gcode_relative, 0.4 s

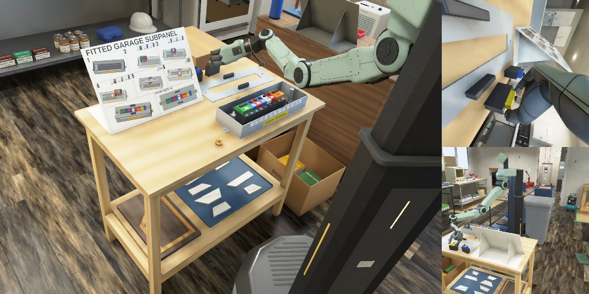R 778 387 67, 62 56 -54, -67 74 0, 32, tips 19 21 149, 19 91 150, 8 53 89, -13 49 80. Base. Camera -681 572 797, 75 -14 -64, -9 -99 10

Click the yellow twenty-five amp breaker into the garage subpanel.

G91 G1 X0.1 Y0.1 Z-4.4 A0.1 B0.0 C-0.4 S9.3
M100 (thumb) 0.6 7.7 -1.7
M100 (index) 1.5 -9.9 -1.6
M100 (middle) 0.2 0.3 -1.8
M100 (ring) 0.0 0.1 -1.8
